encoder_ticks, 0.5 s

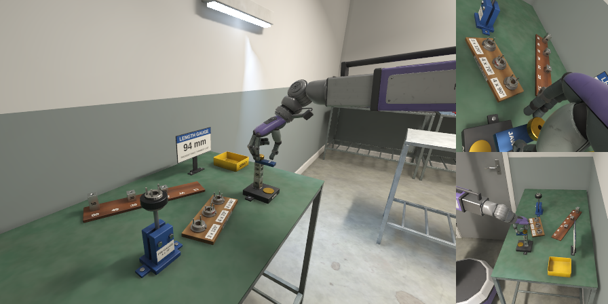R joints 36 84 95 35 -67 -69, 608 -278 146, 0 0 -100, 91 41 0, 36, tips 16 23 122, 23 72 123, 7 77 124, -9 31 78, -18 32 70. Torso joints 709. Base. Camera 553 423 400, 23 -91 -33, -97 -25 1
2460,3000,95,2443,1282,1260,36,16,23,122,23,72,123,7,77,124,-9,31,78,-18,32,70,709,0,0,2048

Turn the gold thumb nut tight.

2462,3006,138,2439,1278,1264,35,15,23,122,24,71,123,6,72,123,-9,31,77,-17,32,70,709,0,0,2047
